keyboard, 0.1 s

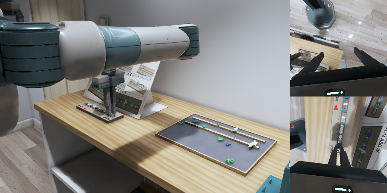R -149 423 978, 0 100 0, 70 0 72, 12. L -556 154 1053, 0 100 0, -94 0 34, 128. Base. Camera 456, 0 34 94, 100 1 0

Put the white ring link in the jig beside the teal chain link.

R> x12
